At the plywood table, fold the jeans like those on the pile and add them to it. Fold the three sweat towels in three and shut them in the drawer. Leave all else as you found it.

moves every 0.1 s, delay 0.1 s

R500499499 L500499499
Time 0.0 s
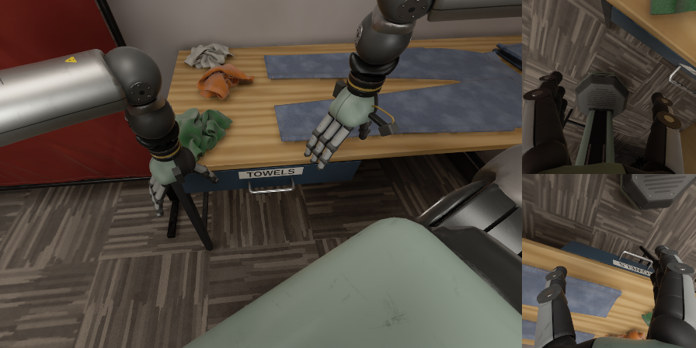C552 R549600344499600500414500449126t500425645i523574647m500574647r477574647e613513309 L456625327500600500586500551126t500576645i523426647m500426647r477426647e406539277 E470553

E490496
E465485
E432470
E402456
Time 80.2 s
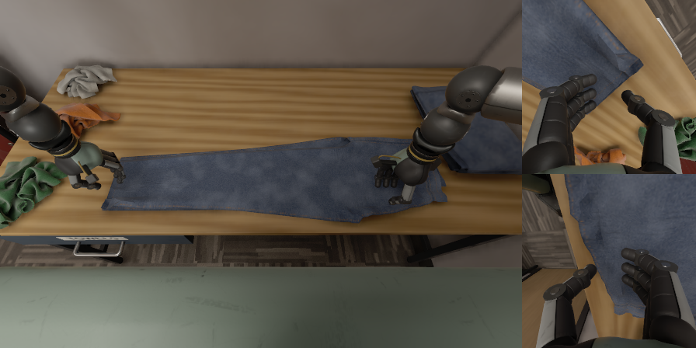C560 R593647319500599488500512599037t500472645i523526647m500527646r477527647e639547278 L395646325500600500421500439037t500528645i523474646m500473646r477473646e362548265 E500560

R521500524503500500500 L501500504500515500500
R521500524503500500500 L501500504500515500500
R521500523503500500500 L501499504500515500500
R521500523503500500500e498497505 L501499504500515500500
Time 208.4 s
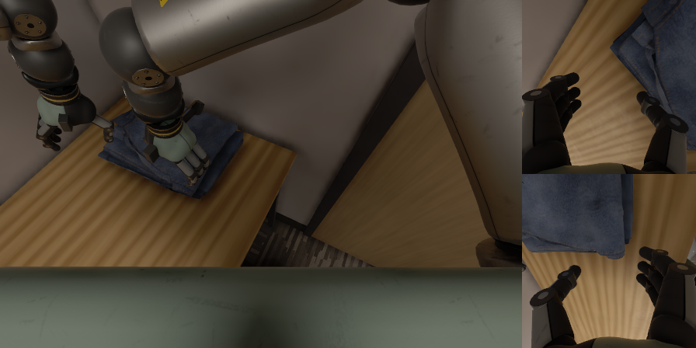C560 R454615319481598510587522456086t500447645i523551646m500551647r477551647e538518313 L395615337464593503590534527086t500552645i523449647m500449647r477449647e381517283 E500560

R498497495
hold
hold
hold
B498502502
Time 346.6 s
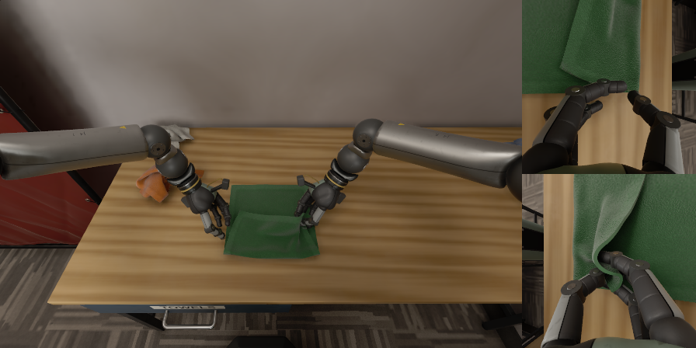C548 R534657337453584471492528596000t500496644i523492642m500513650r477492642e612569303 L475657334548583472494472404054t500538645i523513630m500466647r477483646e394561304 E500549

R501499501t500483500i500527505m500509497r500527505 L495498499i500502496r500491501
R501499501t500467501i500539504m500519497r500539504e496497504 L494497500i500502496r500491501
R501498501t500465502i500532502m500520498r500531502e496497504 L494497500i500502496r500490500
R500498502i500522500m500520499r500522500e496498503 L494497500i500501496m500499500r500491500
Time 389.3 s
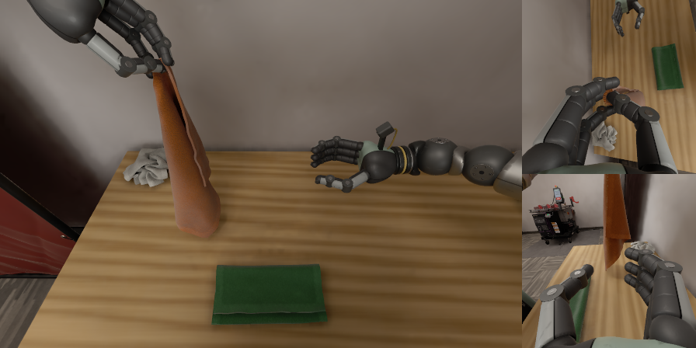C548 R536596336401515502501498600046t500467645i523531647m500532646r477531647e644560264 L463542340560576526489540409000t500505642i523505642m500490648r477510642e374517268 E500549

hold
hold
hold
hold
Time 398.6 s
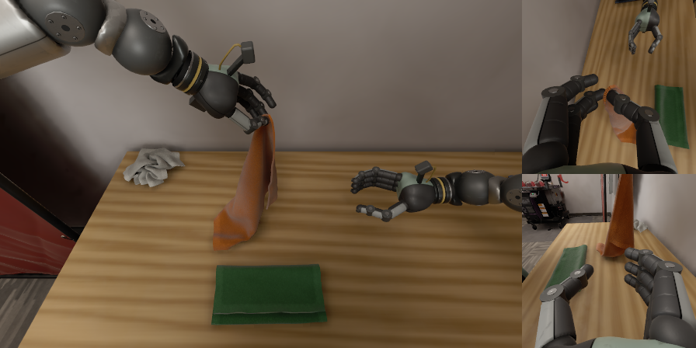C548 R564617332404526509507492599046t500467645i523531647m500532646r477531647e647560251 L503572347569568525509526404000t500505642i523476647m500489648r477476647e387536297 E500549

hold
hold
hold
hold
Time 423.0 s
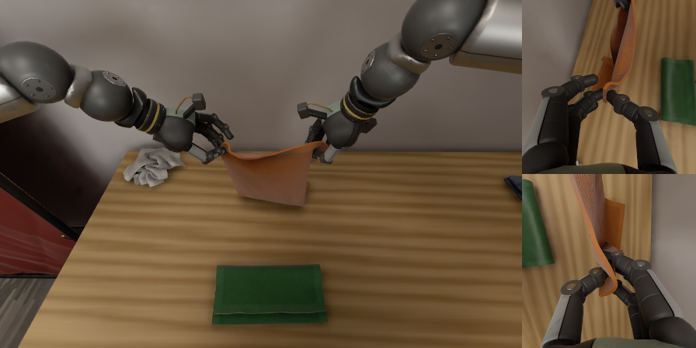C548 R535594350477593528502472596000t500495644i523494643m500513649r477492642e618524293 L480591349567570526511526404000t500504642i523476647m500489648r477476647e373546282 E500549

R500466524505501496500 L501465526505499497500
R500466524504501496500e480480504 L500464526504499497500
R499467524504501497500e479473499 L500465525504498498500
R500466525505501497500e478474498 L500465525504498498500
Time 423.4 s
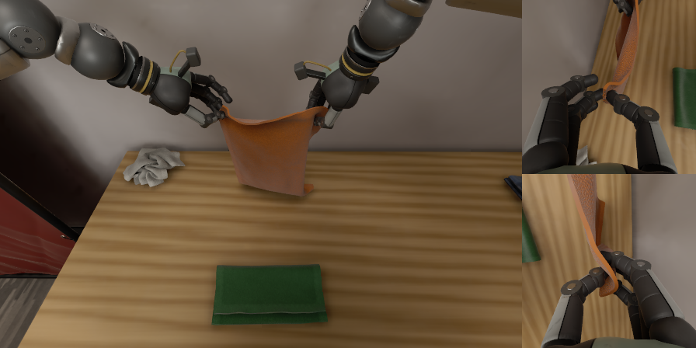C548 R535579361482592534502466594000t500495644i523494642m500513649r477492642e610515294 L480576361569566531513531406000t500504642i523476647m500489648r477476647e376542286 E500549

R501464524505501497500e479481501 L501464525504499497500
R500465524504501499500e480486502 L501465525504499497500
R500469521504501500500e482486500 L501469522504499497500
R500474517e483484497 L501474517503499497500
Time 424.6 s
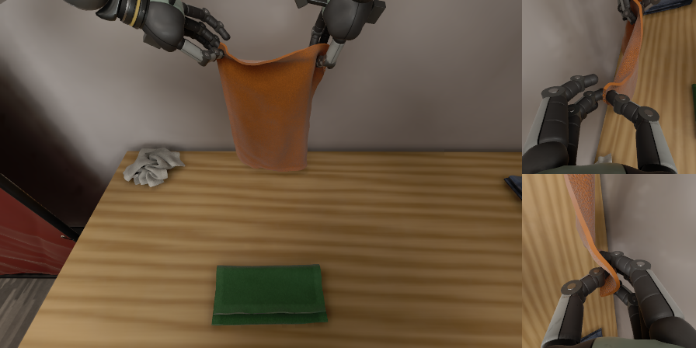C548 R535556378485589543503457590000t500496644i523493642m500513649r477492642e596500292 L480553378573557538518538409000t500504642i523476647m500489648r477476647e384533292 E500549

hold
R501499498 L501499498
R502499498
hold
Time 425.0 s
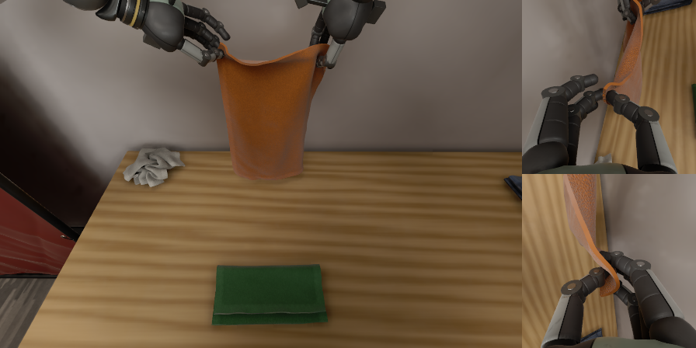C548 R535556378485589543503457590000t500496644i523493642m500513649r477492642e596500292 L480553378573557538518538409000t500504642i523476647m500489648r477476647e384534292 E500549

hold
hold
hold
hold
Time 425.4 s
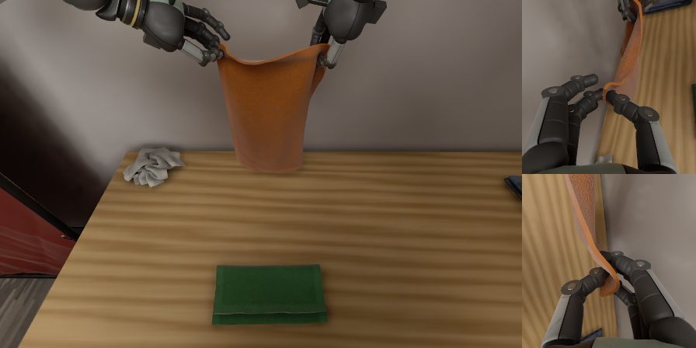C548 R535556378485589543503457590000t500496644i523493642m500513649r477492642e596500292 L480553378573557538518538409000t500504642i523476647m500489648r477476647e384534292 E500549

hold
hold
hold
hold
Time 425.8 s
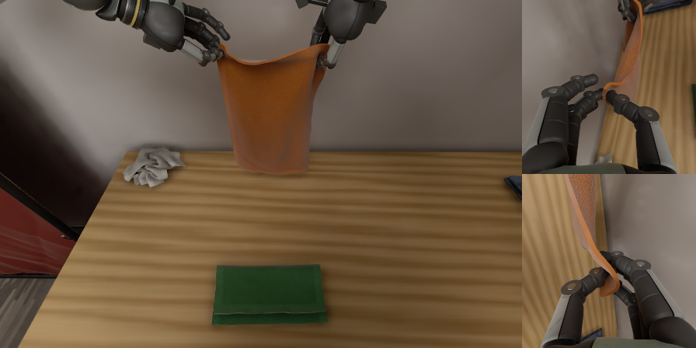C548 R535556378485589543503457590000t500496644i523493642m500513649r477492642e596500292 L480553378573557538518538409000t500504642i523476647m500489648r477476647e384534292 E500549

hold
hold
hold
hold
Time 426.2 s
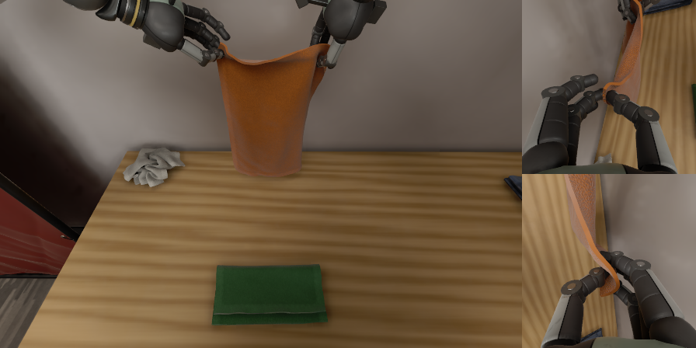C548 R535556378485589543503457590000t500496644i523493642m500513649r477492642e596500292 L480553378573557538518538409000t500504642i523476647m500489648r477476647e384534292 E500549

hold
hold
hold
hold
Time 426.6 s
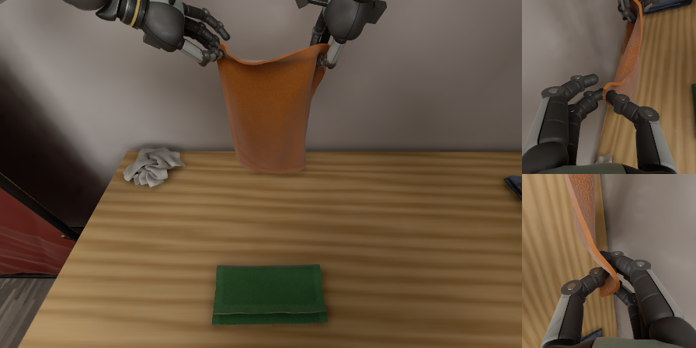C548 R535556378485589543503457590000t500496644i523493642m500513649r477492642e596500292 L480553378573557538518538409000t500504642i523476647m500489648r477476647e384534292 E500549

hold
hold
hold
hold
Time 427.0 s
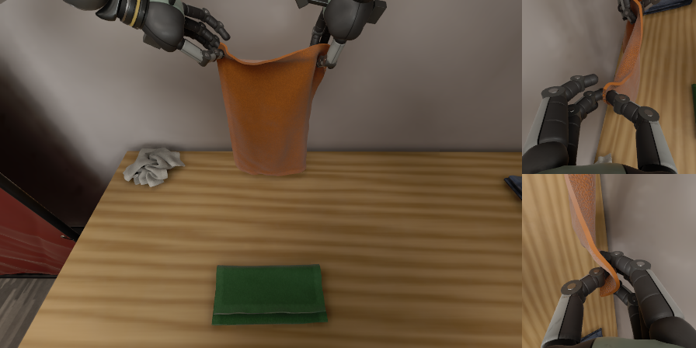C548 R535556378485589543503457590000t500496644i523493642m500513649r477492642e596500292 L480553378573557538518538409000t500504642i523476647m500489648r477476647e384534292 E500549

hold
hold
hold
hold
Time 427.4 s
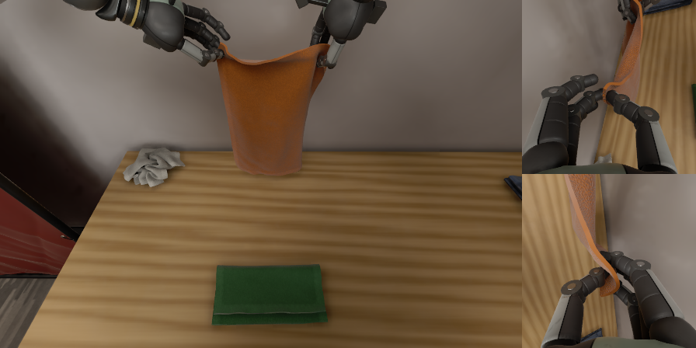C548 R535556378485589543503457590000t500496644i523493642m500513649r477492642e596500292 L480553378573557538518538409000t500504642i523476647m500489648r477476647e384534292 E500549

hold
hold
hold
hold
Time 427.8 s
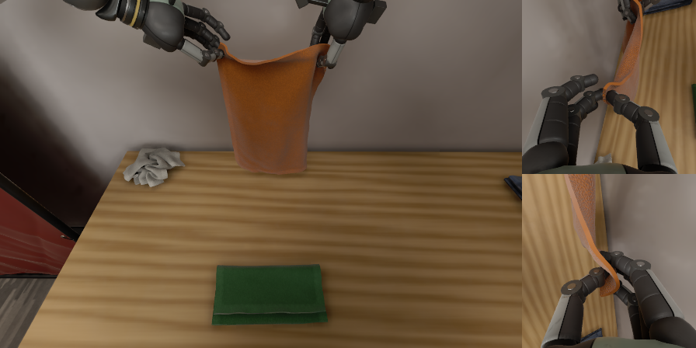C548 R535556378485589543503457590000t500496644i523493642m500513649r477492642e596500292 L480553378573557538518538409000t500504642i523476647m500489648r477476647e384534292 E500549

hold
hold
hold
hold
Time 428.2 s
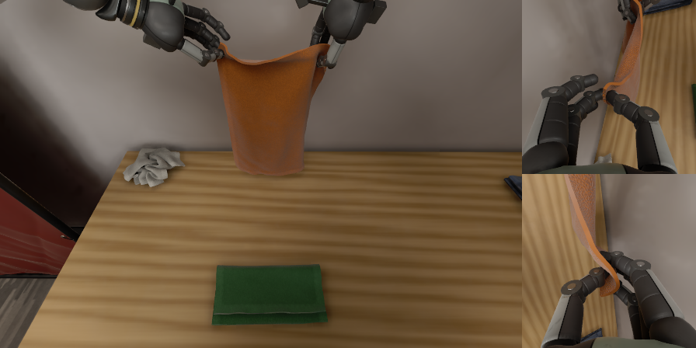C548 R535556378485589543503457590000t500496644i523493642m500513649r477492642e596500292 L480553378573557538518538409000t500504642i523476647m500489648r477476647e384534292 E500549

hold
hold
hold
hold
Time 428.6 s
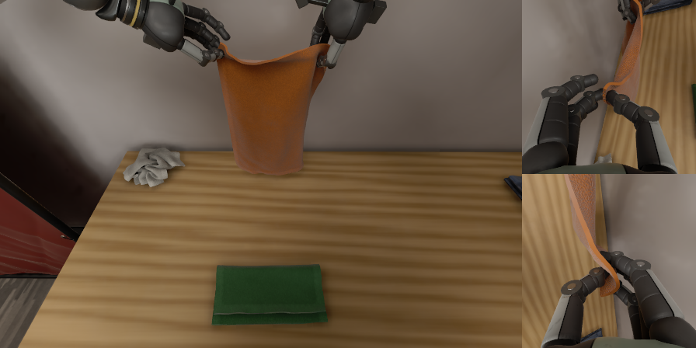C548 R535556378485589543503457590000t500496644i523493642m500513649r477492642e596500292 L480553378573557538518538409000t500504642i523476647m500489648r477476647e384534292 E500549

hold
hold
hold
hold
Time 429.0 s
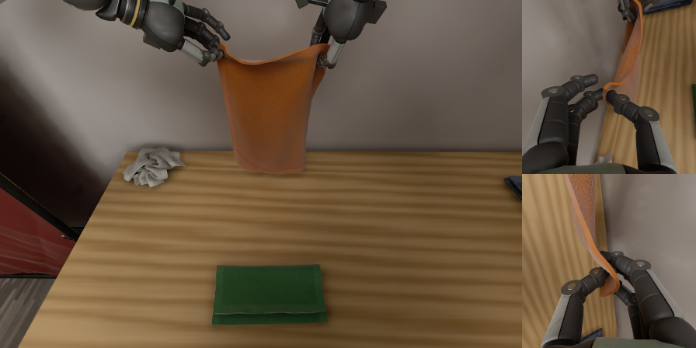C548 R535556378485589543503457590000t500496644i523493642m500513649r477492642e596500292 L480553378573557538518538409000t500504642i523476647m500489648r477476647e384534292 E500549

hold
Ri500506500r500505500
Ri500505500
Ri500505500r500505500
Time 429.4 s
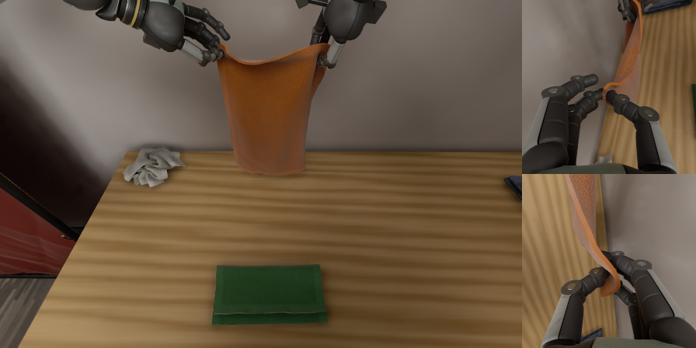C548 R535556378485589543503457590000t500496644i523495642m500513649r477493642e596500292 L480553378573557538518538409000t500504642i523476647m500489648r477476647e384534292 E500549

Ri500507501r500507501
Ri500507501r500508502
Ri500508502r500509503
Ri500509502r500509503
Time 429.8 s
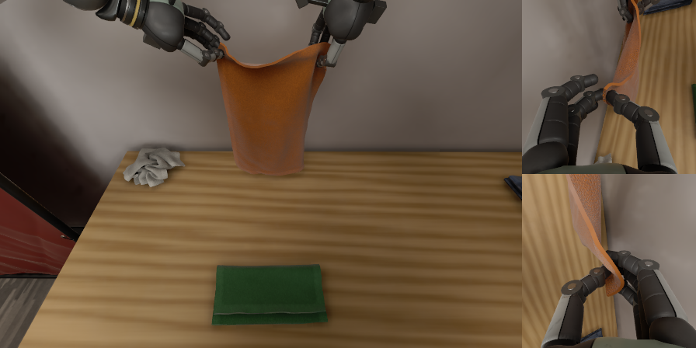C548 R535556378485589543503457590000t500496644i523503643m500513649r477501643e596500292 L480553378573557538518538409000t500504642i523476647m500489648r477476647e384534292 E500549

Ri500509502r500509502
Ri500509502r500509502
Ri500509502r500508502
Ri500509501
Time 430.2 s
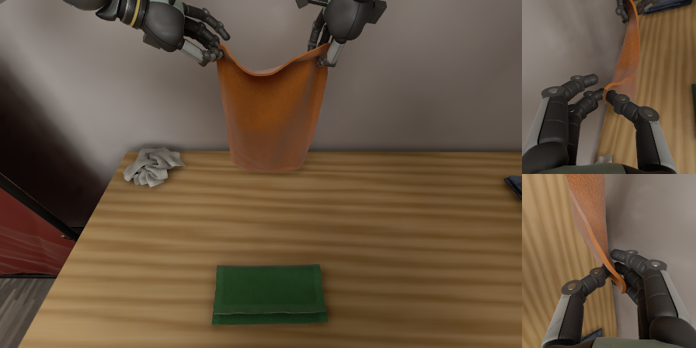C548 R535556378485589543503457590000t500496644i523513645m500513649r477511646e596500292 L480553378573557538518538409000t500504642i523476647m500489648r477476647e384534292 E500549

Ri500507501
Rr500501500
R501499498500501500500
R503498498497504501500 L498497498497501501500
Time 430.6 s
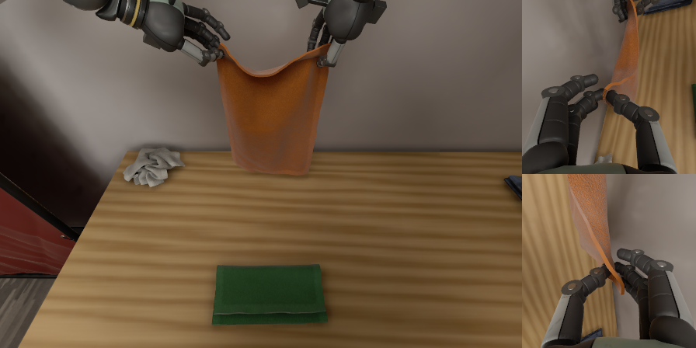C548 R535556378485589543503457590000t500496644i523520646m500513649r477515647e596500292 L480553378573557538518538409000t500504642i523476647m500489648r477476647e384534292 E500549

R505496499494506503500 L496496498495502501500
R506497499492507503500e488495502 L496495498495502501500
R506497499493506503500e487492500 L496496498495502501500
hold
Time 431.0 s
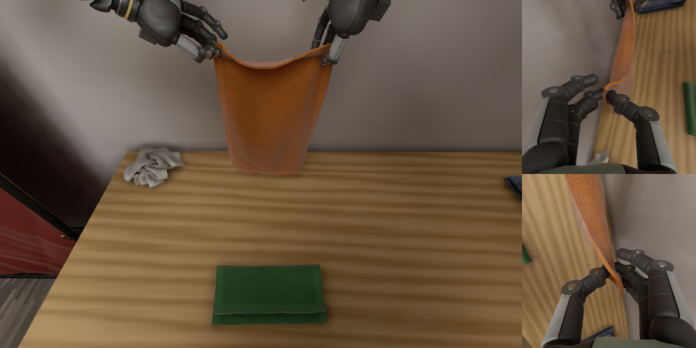C548 R537555378485592536512466593000t500496644i523521646m500513649r477515647e593499292 L478552378573560532515532406000t500504642i523476647m500489648r477476647e386532293 E500549

hold
R501499498500501500500
hold
R501499498500500500500
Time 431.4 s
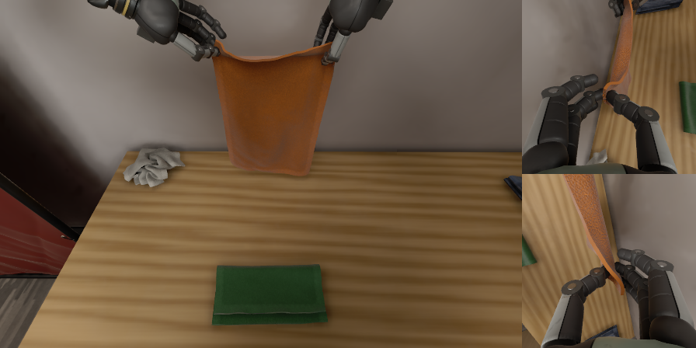C548 R538555378485593534515468593000t500496644i523521646m500513649r477515647e592498292 L478551378573561531514530406000t500504642i523476647m500489648r477476647e387531294 E500549

hold
hold
hold
hold
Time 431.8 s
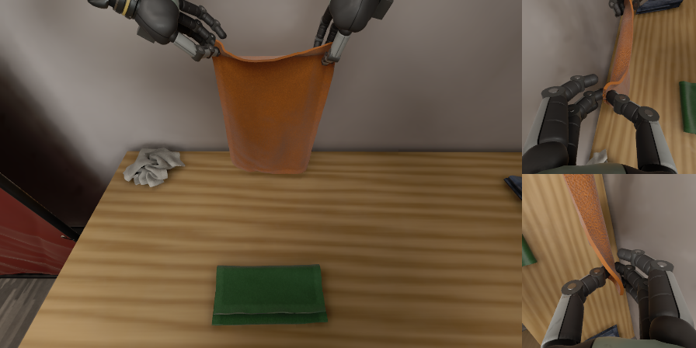C548 R538555378485593534514468594000t500496644i523521646m500513649r477515647e592498292 L478551378573561531514530406000t500504642i523476647m500489648r477476647e387530294 E500549

hold
hold
hold
hold
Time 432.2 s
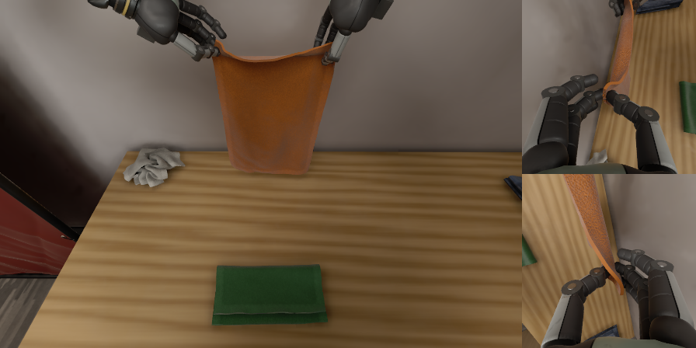C548 R538555378485593534514468594000t500496644i523521646m500513649r477515647e592498292 L478551378573561531514530406000t500504642i523476647m500489648r477476647e387530294 E500549

hold
hold
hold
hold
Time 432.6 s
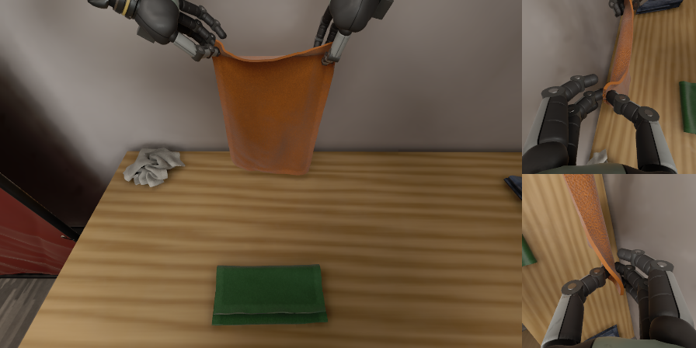C548 R538555378485593534514468594000t500496644i523521646m500513649r477515647e592498292 L478551378573561531514530406000t500504642i523476647m500489648r477476647e387530294 E500549

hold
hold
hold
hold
